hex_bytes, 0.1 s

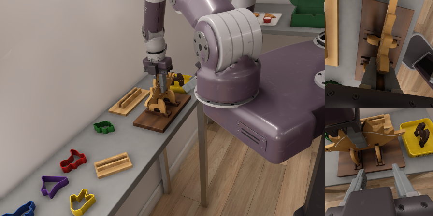R 52 506 930, -65 67 35, 47 0 88, 56. L -61 522 947, 1 100 0, 89 -1 -46, 15. Base. Camera 630, -6 54 84, 99 10 0

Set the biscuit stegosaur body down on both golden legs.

8008008008008008006738047FF836800800800E08800800800
